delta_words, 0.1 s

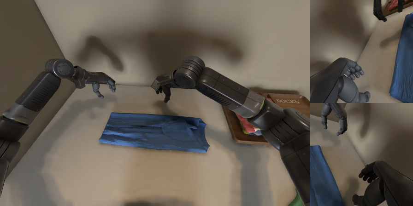R 30 404 430, -4 100 7, -47 -8 88, 46, tips 15 17 124, 21 77 126, 4 77 126, -12 78 122, -28 80 110. L -237 435 485, 8 99 7, -73 11 -68, 45, tips 14 -17 125, 21 -77 125, 4 -77 125, -13 -78 122, -28 -80 110. Base. Head 6 41. Camera 1332, -1 72 69, 100 1 0

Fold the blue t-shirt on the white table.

R left 22 near 17 tipnear 1 ccw 6 tipright 1 open 1t500500500i500500500m500500500r500500500l500500500 L right 2 down 3 near 8 cw 7 open 1t500500500i500500500m500500500r500500500l500500500 E501500
